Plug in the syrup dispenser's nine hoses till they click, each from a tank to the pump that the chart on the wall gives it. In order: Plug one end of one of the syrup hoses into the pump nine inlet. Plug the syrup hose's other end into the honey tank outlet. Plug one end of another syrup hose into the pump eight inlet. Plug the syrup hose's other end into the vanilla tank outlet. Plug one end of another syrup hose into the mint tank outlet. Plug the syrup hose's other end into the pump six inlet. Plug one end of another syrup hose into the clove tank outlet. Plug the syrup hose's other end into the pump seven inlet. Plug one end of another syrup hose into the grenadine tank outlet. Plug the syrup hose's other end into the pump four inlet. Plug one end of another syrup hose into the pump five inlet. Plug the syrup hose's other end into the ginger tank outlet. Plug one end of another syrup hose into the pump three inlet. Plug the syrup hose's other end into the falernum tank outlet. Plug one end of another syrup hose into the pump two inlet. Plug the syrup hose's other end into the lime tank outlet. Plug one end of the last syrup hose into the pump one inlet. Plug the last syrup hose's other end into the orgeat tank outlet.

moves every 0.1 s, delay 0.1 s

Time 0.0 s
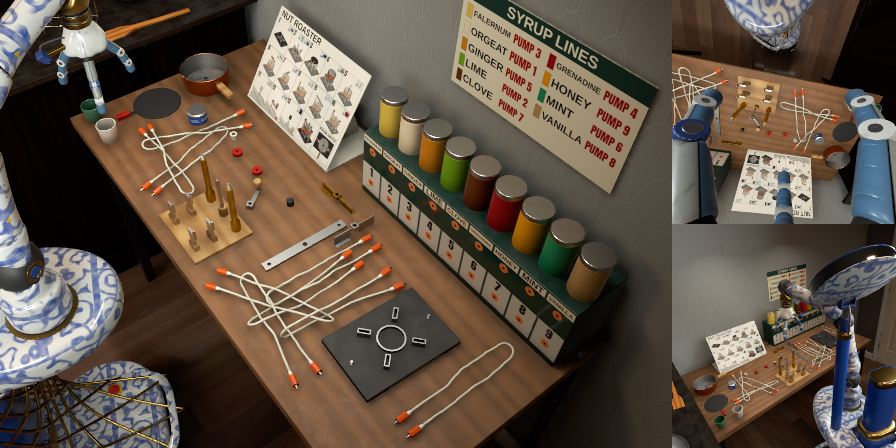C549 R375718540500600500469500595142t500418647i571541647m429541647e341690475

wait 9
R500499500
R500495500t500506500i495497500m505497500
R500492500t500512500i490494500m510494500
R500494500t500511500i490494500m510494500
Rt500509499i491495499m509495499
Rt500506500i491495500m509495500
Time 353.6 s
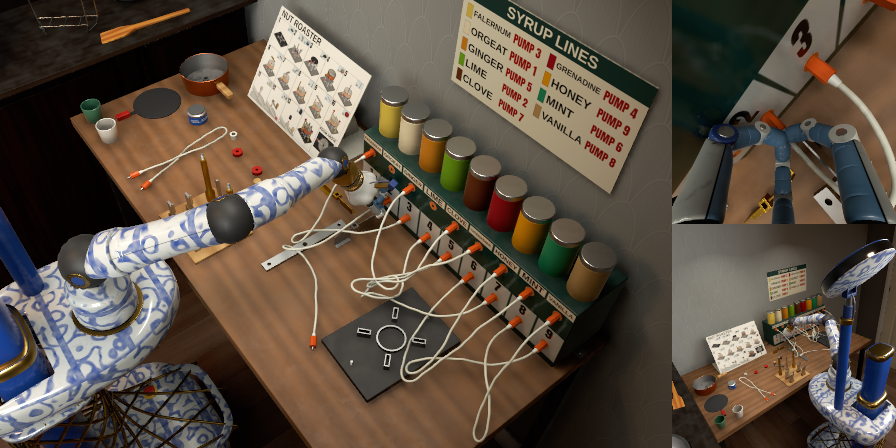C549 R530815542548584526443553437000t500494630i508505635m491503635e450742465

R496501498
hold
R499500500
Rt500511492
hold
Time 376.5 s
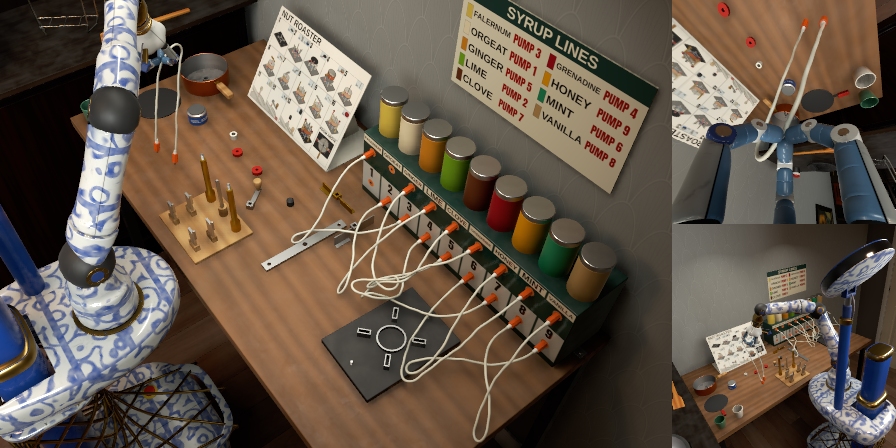C549 R394742598510591540408493539003t500490633i508506633m493505633e398699494

R516462496499477486500
R514469497499480488500
R511477498499486491500
R506488499499493496500
hold
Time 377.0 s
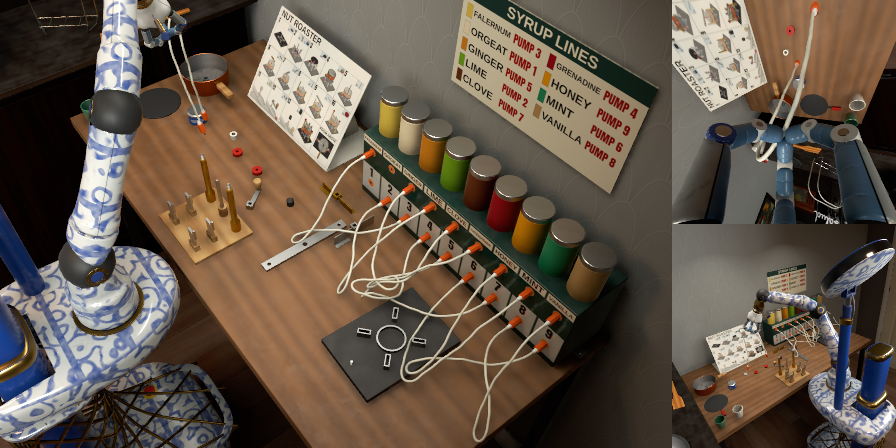C549 R401724596513589543401514501003t500490633i508506633m493505633e399699495

R500500500500500499500
hold
hold
hold
hold
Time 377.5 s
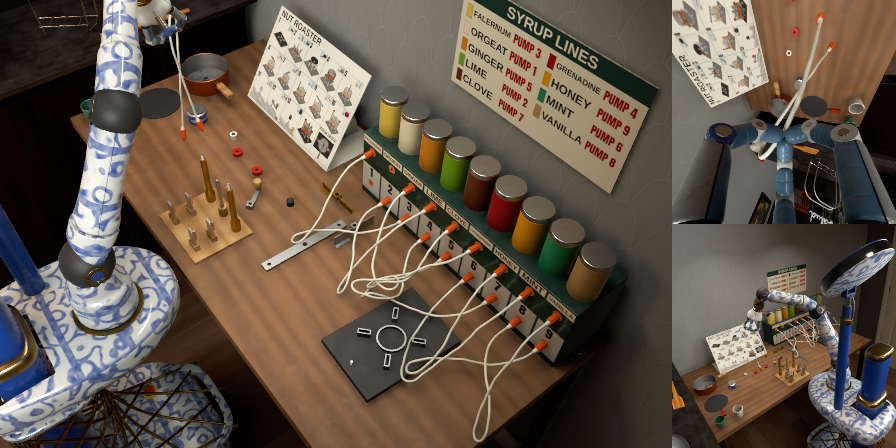C549 R402723596514589543401516499003t500490633i508506633m493505633e399700495

hold
hold
hold
hold
hold
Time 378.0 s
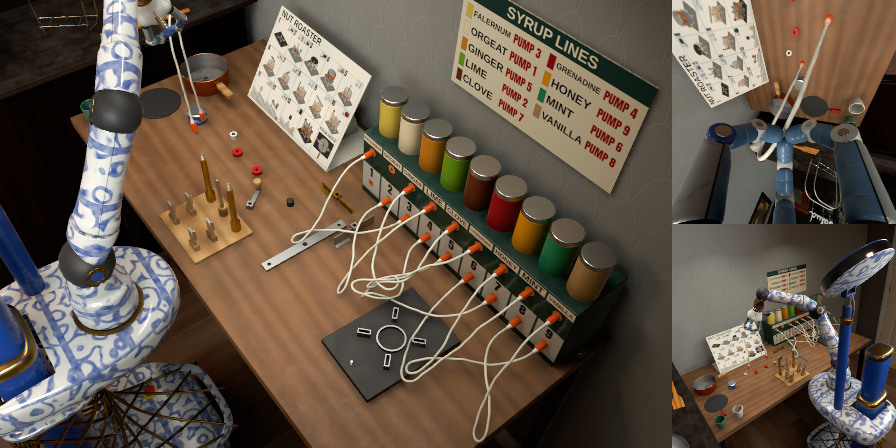C549 R402723596514589543401516499003t500490633i508506633m493505633e399700495

hold
hold
hold
hold
hold
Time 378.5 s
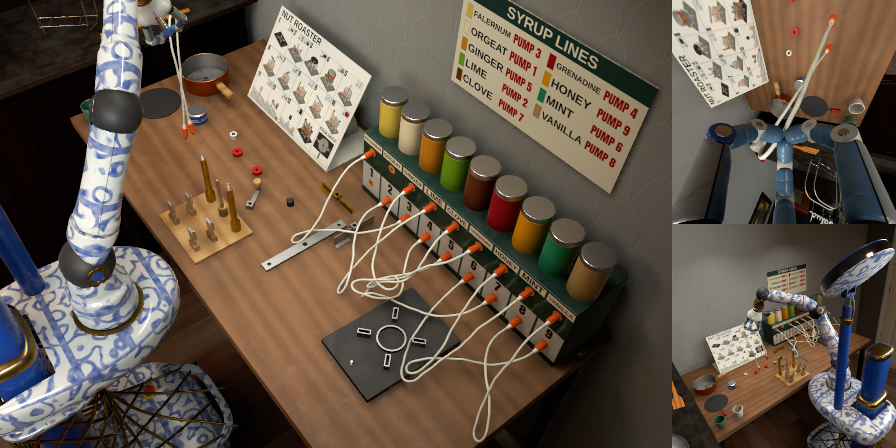C549 R402723596514589543401516499003t500490633i508506633m493505633e399700495

hold
hold
hold
hold
hold
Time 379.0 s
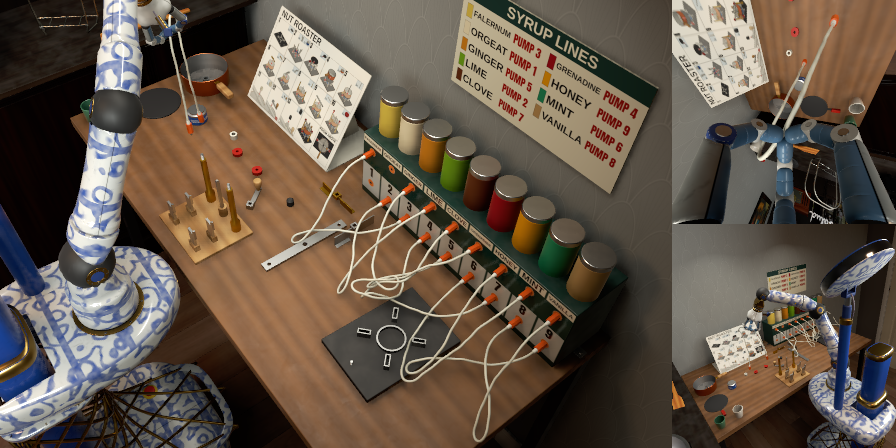C549 R402723596514589543401516499003t500490633i508506633m493505633e399700495

hold
hold
hold
hold
hold
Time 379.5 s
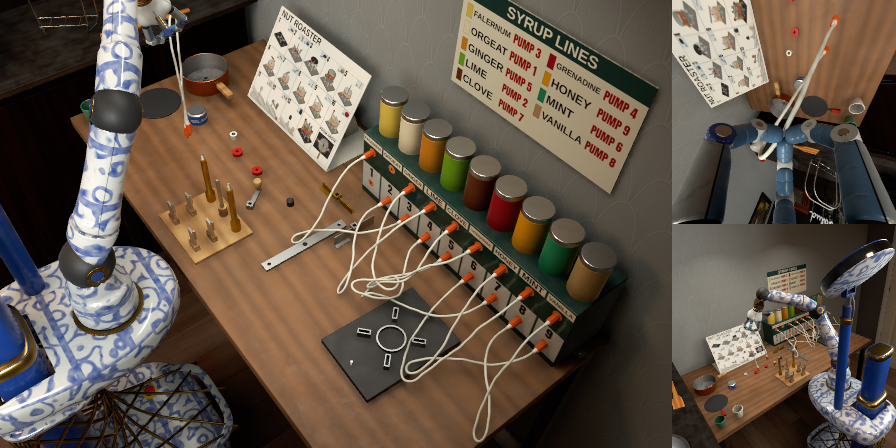C549 R402723596514589543401516499003t500490633i508506633m493505633e399700495

hold
hold
hold
hold
hold
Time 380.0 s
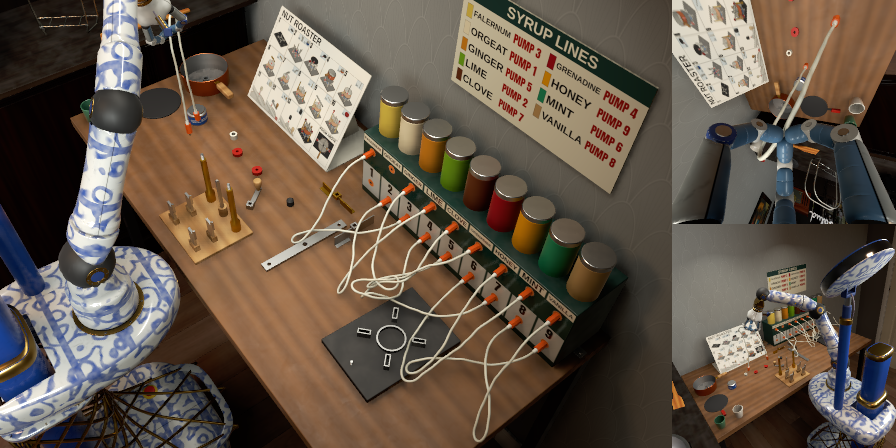C549 R402723596514589543401516499003t500490633i508506633m493505633e399700495

hold
R509497494499496498500
R520495488498492494500
R530493481496489491500
R536492477495487489500
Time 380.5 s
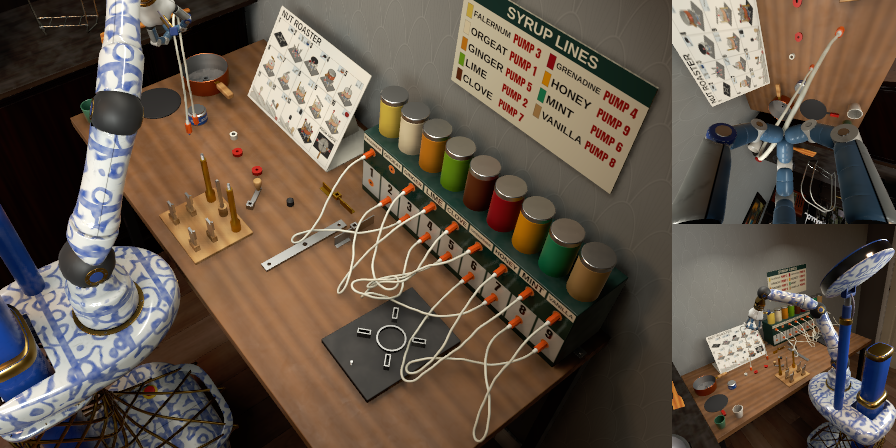C549 R406722594515589543402520493003t500490633i508506633m493505633e400699493

R539493474495486488500
R539493472495485488500e508497478
R537494470494487489500e507497477
R535495468495490490500e504496476
R533496466495494492500e501496475
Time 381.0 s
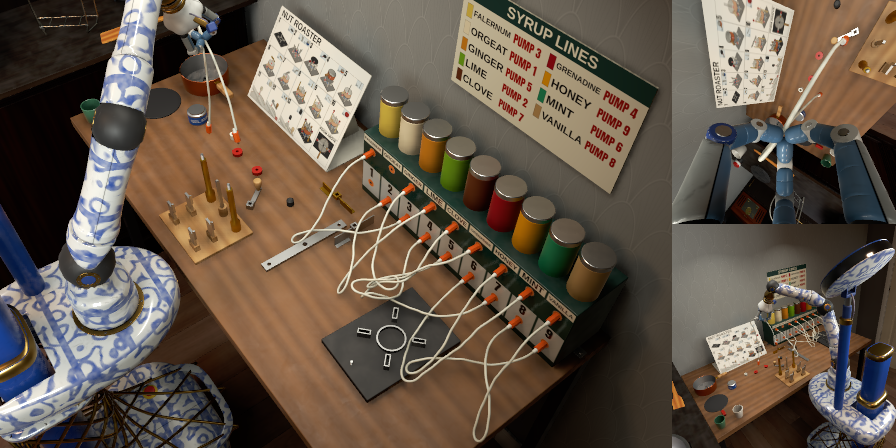C549 R427718580524589540414538466003t500490633i508506634m493505633e404697481

R532497464495497494500
R530499464495498496500
R528500462495498496500
R527499461495498495500
R526500460495498495500
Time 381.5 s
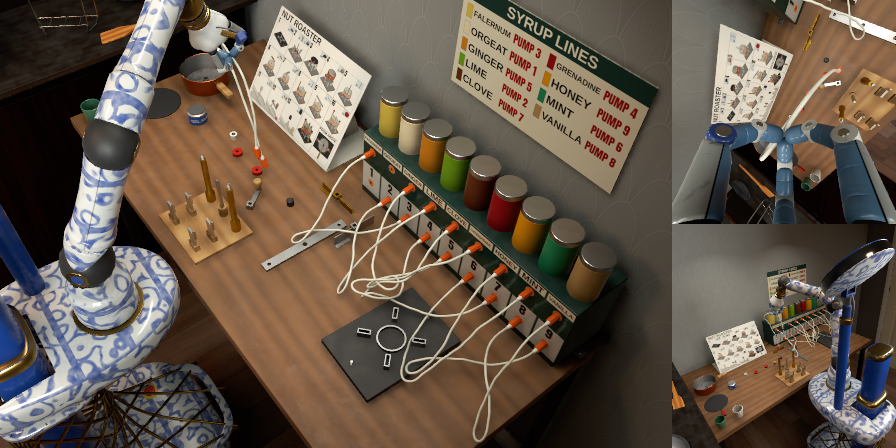C549 R445717560531589535422544456003t500490633i507506634m493505633e404695467

R524501459495498496500
R522501458495499496500
R519501457495501497500
R516502456494503498500
R514503455493505498500
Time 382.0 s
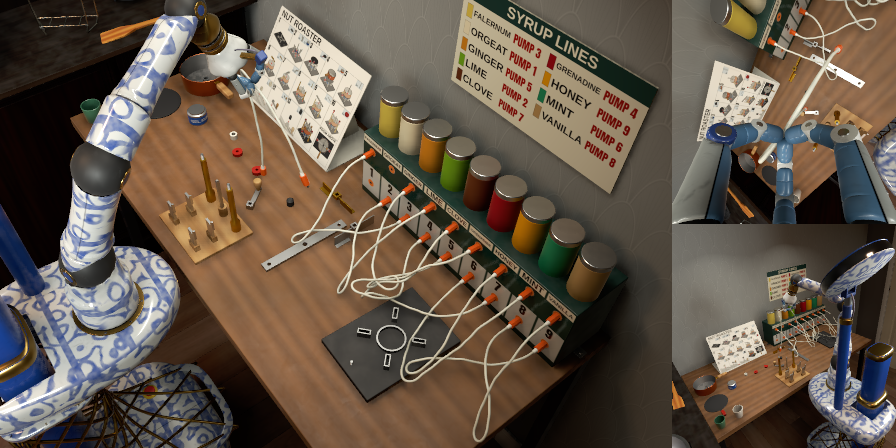C549 R458717537537588528427547450003t500490633i507506633m493505633e403695452

R512503454493506499500
R509503454494505500500
R508504453494505499500
R507505452493506499500
R506506453493506500500
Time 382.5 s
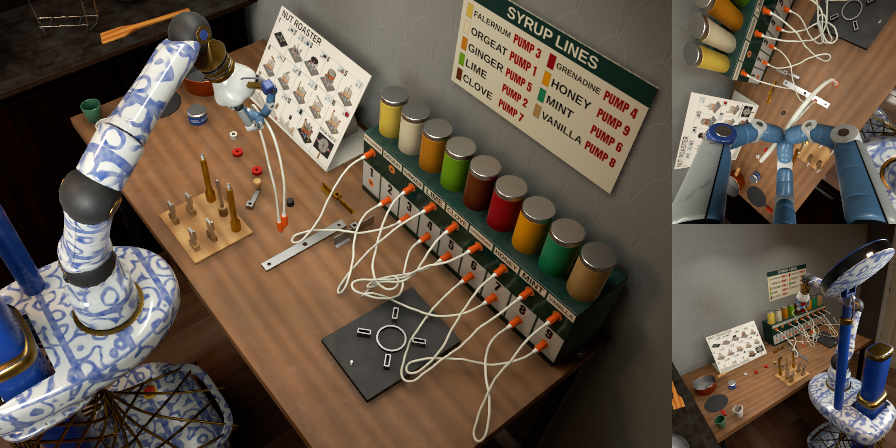C549 R464719511542589515424544452003t500490633i507506633m493505633e400698438

R506507455494506500500
R506508454494506500500
R505509453495505502500
R505510454496505503500
R505511455496505503500e491508482
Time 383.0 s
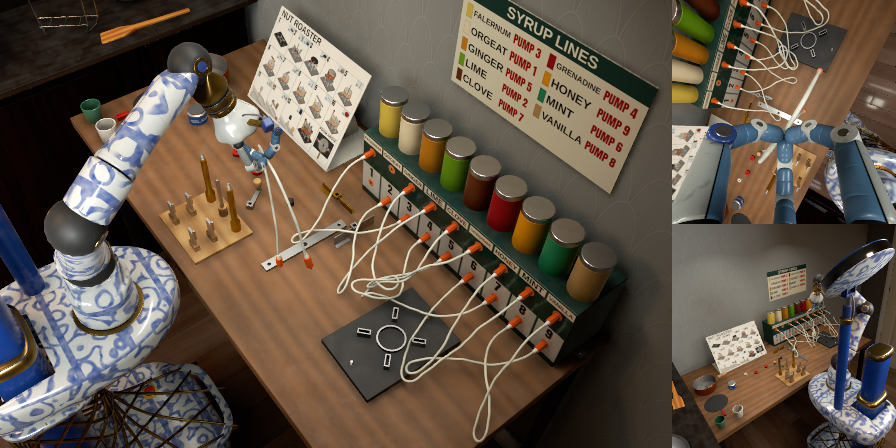C549 R468723484543590502419539456002t500490633i507506633m493505633e397703425

R504511455496505503500
R503512454496505503500
R504513454496505502500e485506486
R504512455496504502500e481501491
R502511457496504503500e486503491
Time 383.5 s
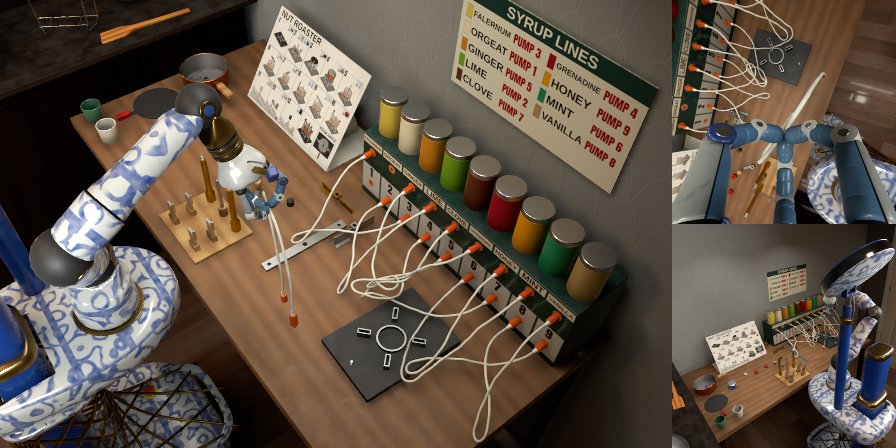C549 R470730458538592492414533461002t500490633i507506633m493505633e391708415

R502510464497504502500e492505491
R502507474498503501500
R501503486
hold
R500500500499500500500
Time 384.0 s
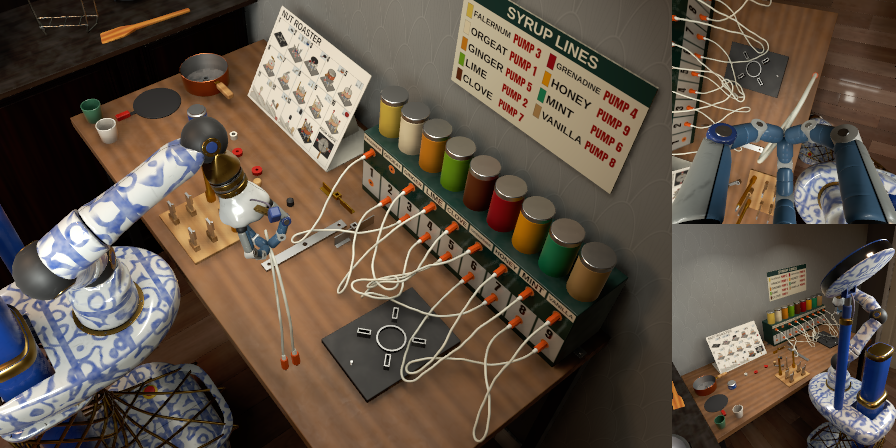C549 R471734441535593486411528465002t500490633i507506633m493505633e387710410

hold
hold
hold
hold
hold
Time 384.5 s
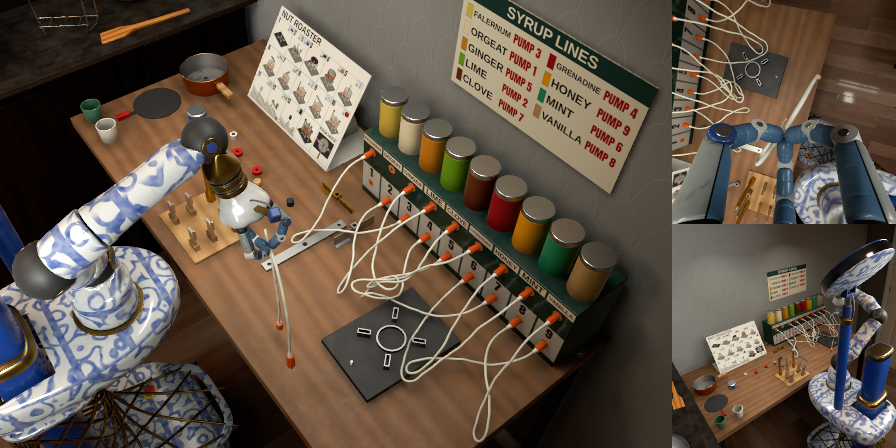C549 R471734441535593486411528464002t500490633i507506633m493505633e387710411

hold
hold
hold
hold
hold
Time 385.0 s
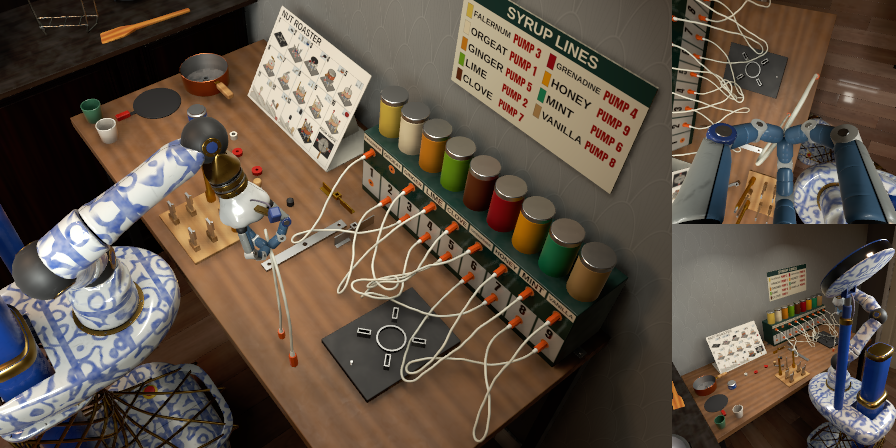C549 R471734441535593486411528464002t500490633i507506633m493505633e387710411

hold
hold
hold
hold
hold
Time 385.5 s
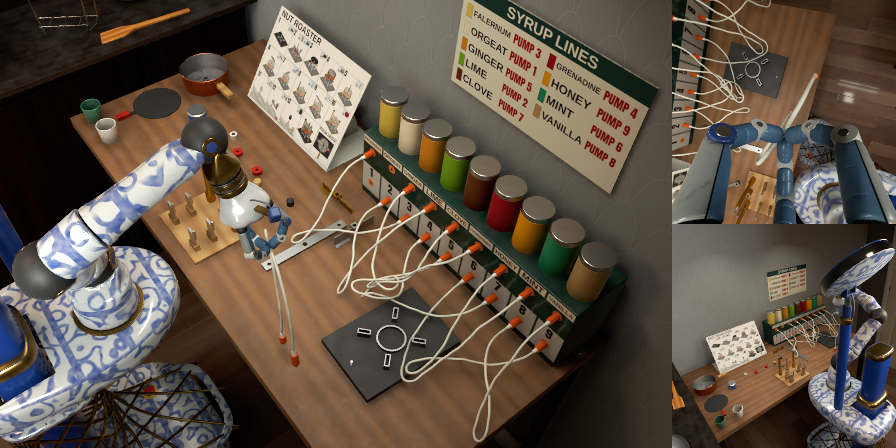C549 R471734441535593486411528464002t500490633i507506633m493505633e387710411

hold
hold
hold
hold
hold
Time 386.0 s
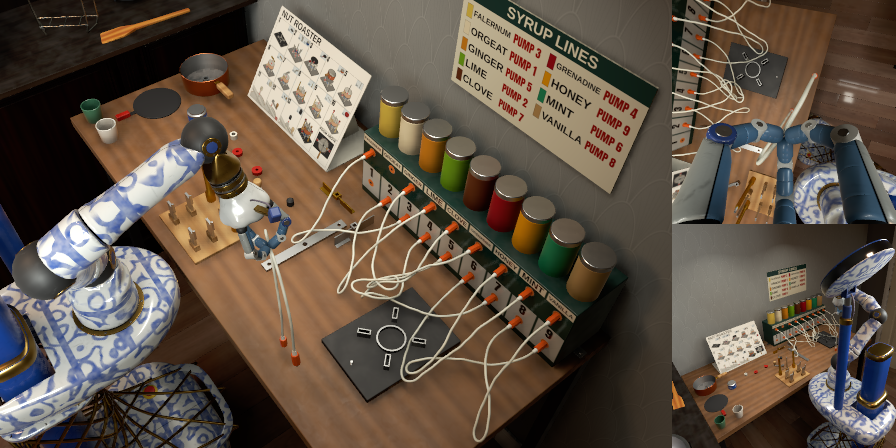C549 R471734441535593486411528464002t500490633i507506633m493505633e387710411

hold
hold
hold
hold
hold
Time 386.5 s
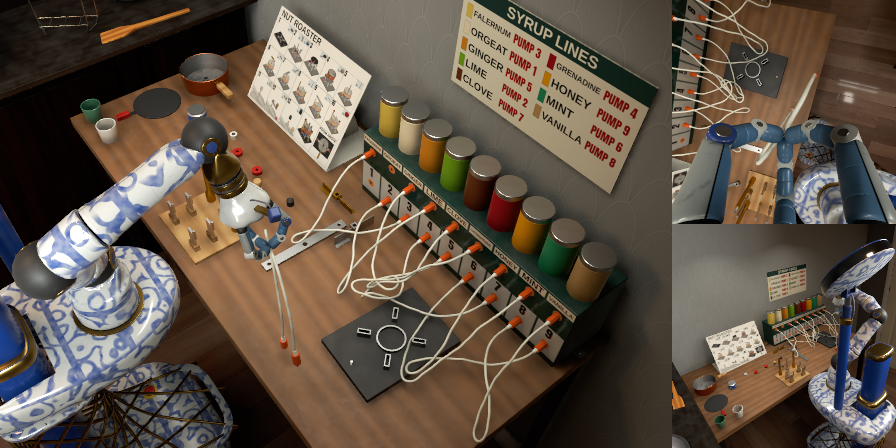C549 R471734441535593486411528464002t500490633i507506633m493505633e387710411

hold
hold
hold
hold
R497508505500501501500
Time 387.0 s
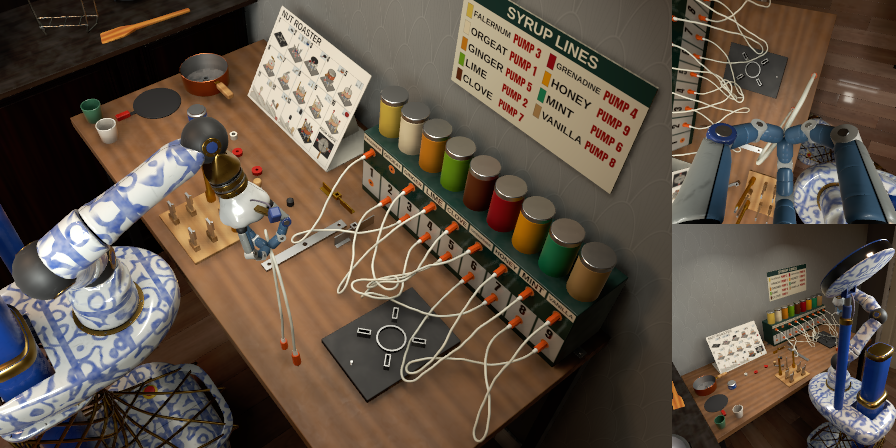C549 R471734441535593486411528464002t500490633i507506633m493505633e387710411

R493517511501501503500
R490524515501501504500
R489529517501502504500
R490531517501502505500
R490532516502502505500
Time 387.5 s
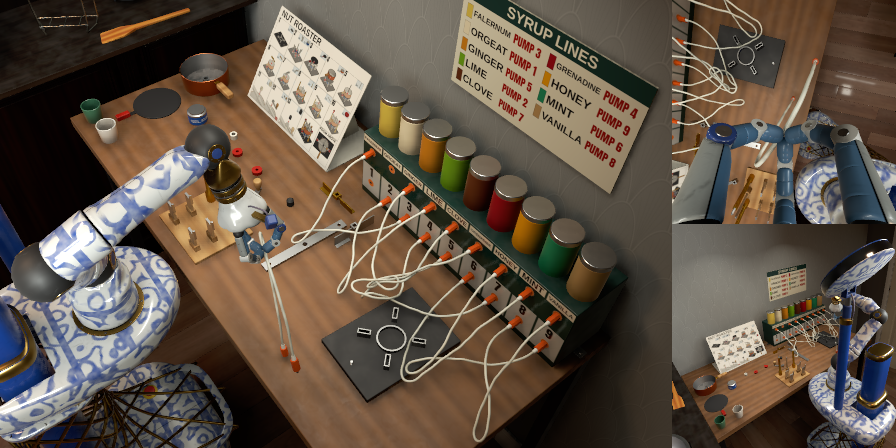C549 R467746448529595486408523467002t500490633i507506633m493505633e386710410

R491534514503502506500
R492534513503501506500
R494534513503501506500
R495533514503501506500
R494532516502501505500
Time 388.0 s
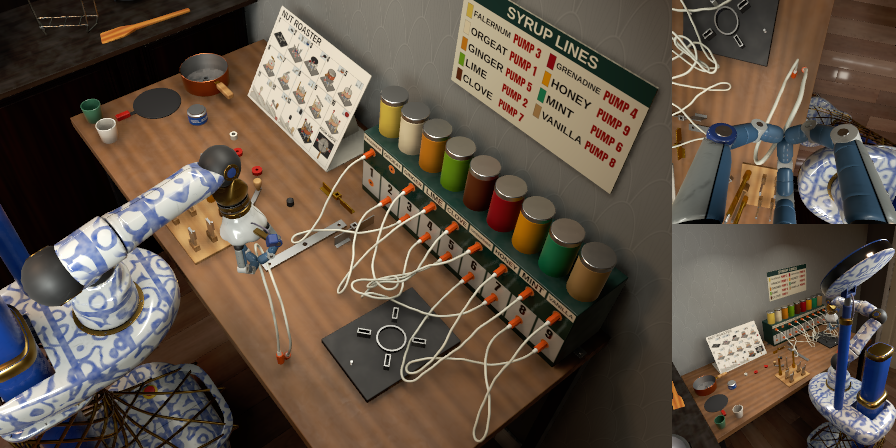C549 R462766456518598489405514471002t500490633i507506633m493505633e390712409

R494532519502501504500
R494530521502500504500
R494529522502500504500
R494528523501501504500
R495528523501501504500
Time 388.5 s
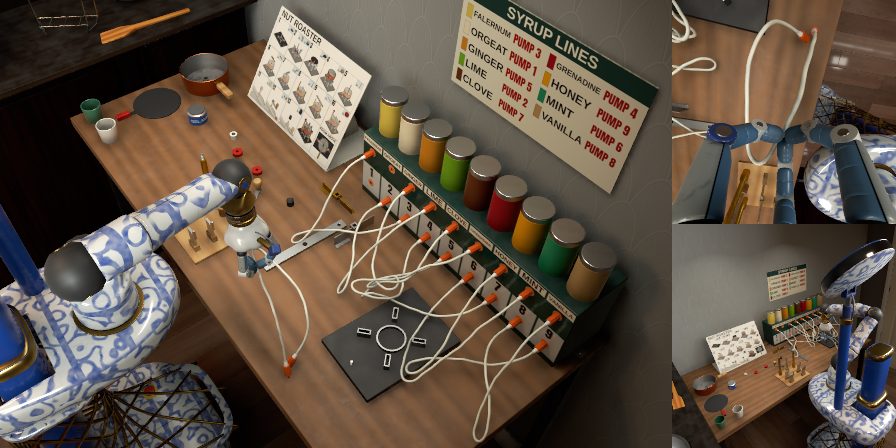C549 R459783467509599492404507472002t500490633i507506633m493505633e398712412

R496528523502500503500
R496528523503500502500
R496528523503500501500
R496529523502500501500
R496530522502500501500
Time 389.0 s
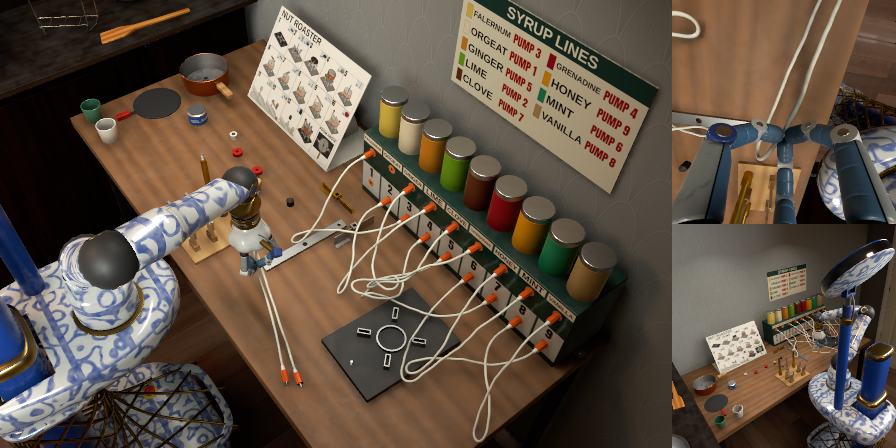C549 R456800480504600494404502473002t500490633i507506633m493505633e409713418

R497529520503500501500
R498527515
R498525511502500501500
R498524508502500501500
R499523506502500501500e515512501
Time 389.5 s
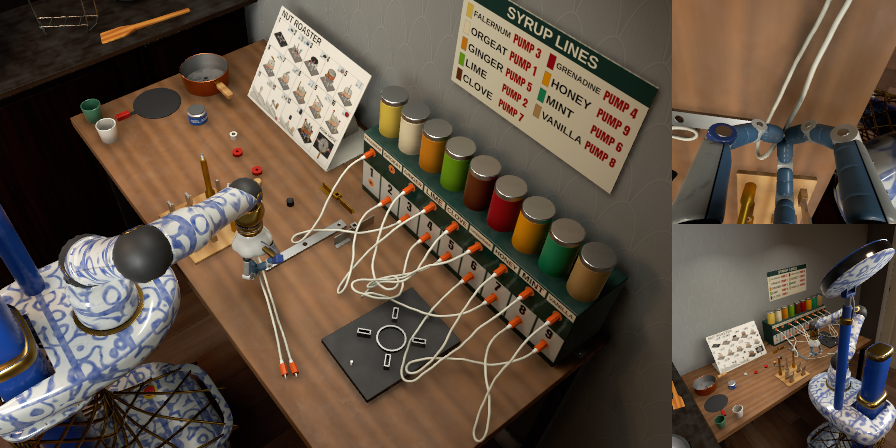C549 R454815489501600498404500473002t500490633i507506633m493505633e421717424

R500522505e514513501
R500520504501500500500t500505497
R499511503501500500500t500502498i498498497m501498497
Rt500496499i504501499m496501499
Rt500492499i508503499m492503500
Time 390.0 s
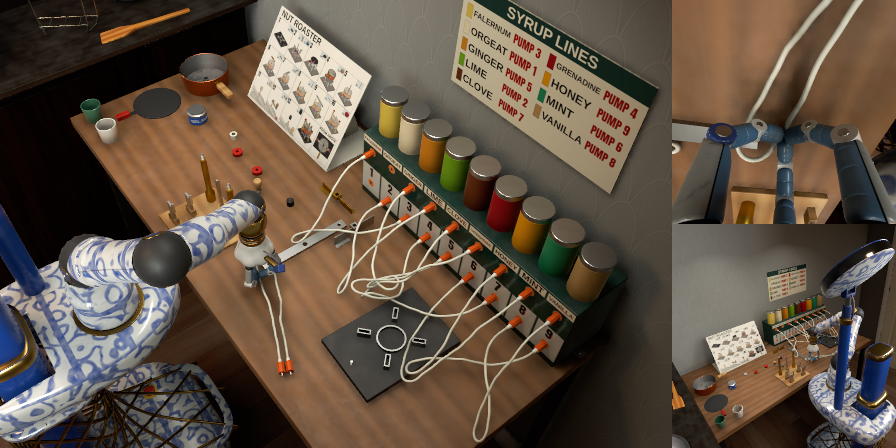C549 R454825492500600500404500473002t500490633i507506633m493505632e428723426

Rt500492500i509504500m491504501
Ri506503501m494503501
hold
hold
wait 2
R501489498
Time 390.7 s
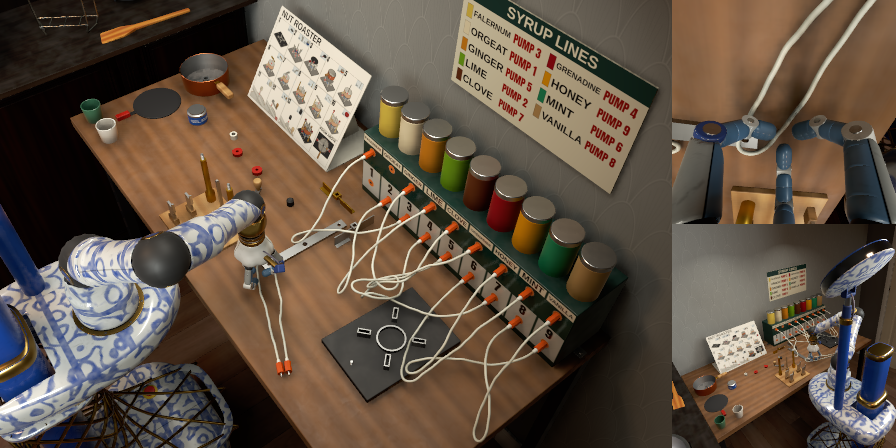C549 R454825492500600500404500473020t500482633i516509633m484509633e427723425

R502479496500501500500
R502477493499504500500
R503480491497508499500
R505485488494516498500
R507489484491524497500e491483513
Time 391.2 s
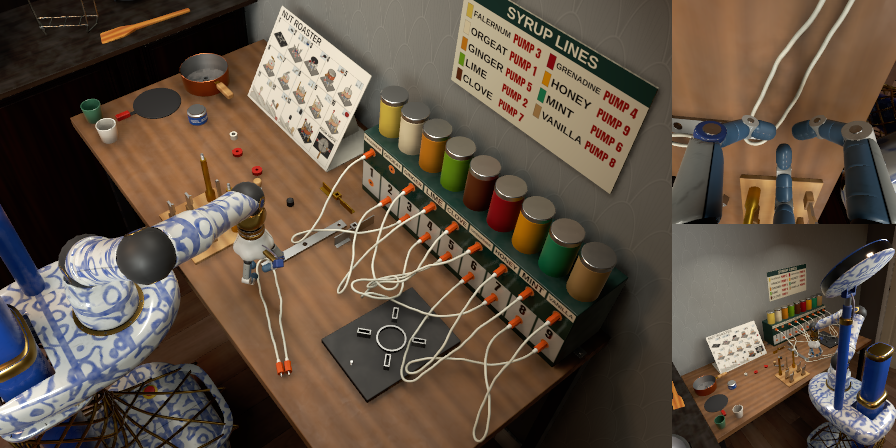C549 R455815489501600498402500479021t500482633i516509633m484509633e421717424

R509491478490527496500
R511492473491527495500
R512493468491527494500
R513495464490527493500
R514497462490527491500e493491509
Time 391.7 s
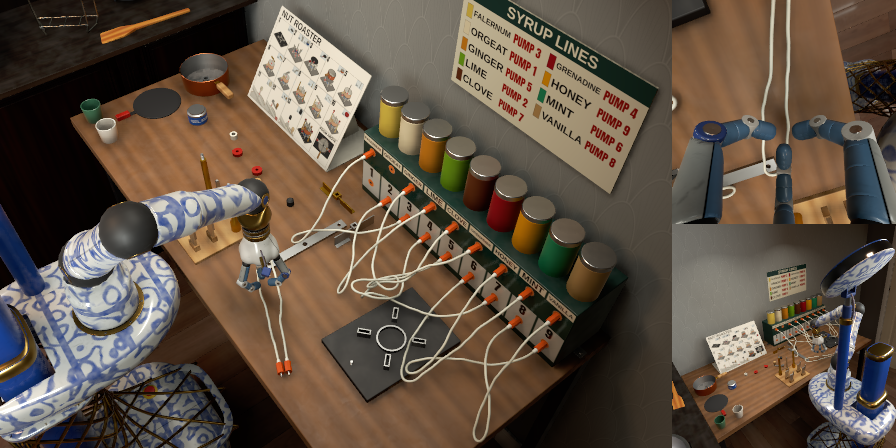C549 R461811475504598481404509528021t500482633i516509633m484509633e415709431

R515499462491526490500
R515502461491526489500
R515504462491526488500
R514505465491525487500
R513507468491524486500e509504504
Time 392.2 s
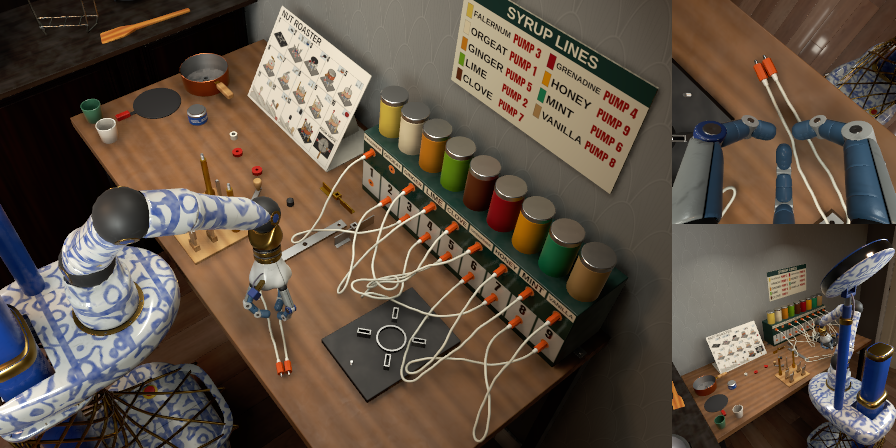C549 R469811453507592462434533568021t500482633i516509633m484509633e413705435

R511508473491523485500e512506504
R508509479492522486500e513506506
R505508487493518488500e512506506
R503507493495512491500
R501505497498506495500
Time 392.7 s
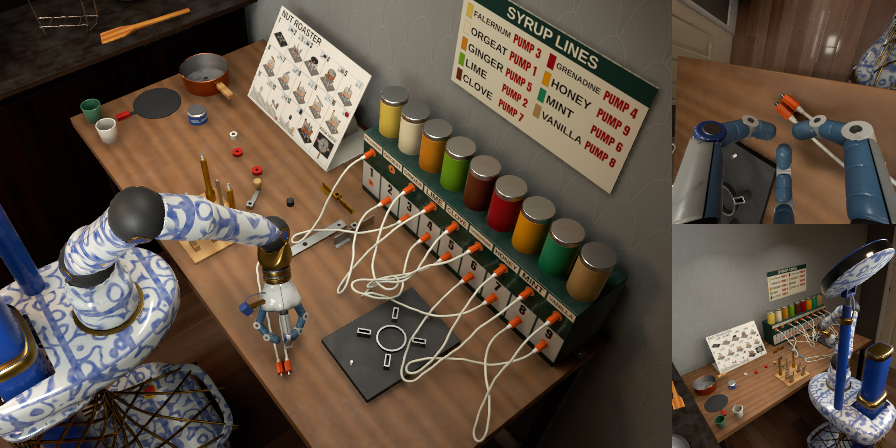C549 R475815439510583445481556581021t500482633i516509633m484509633e420709438

R501502499499501498500
R500500500
hold
hold
hold
hold
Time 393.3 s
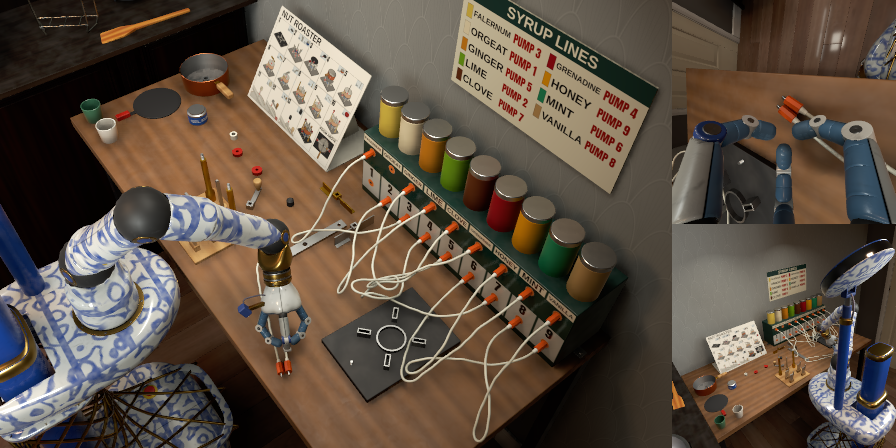C549 R475816438511582444485557580021t500482633i516509633m484509633e420709439

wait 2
R501502498506496505500t500495500i504503500m495503500
R502503495512491510500t500494500i505503500
R503503492516487513500
R503504491519485515500e491512465
R504505491520485516500e495520460
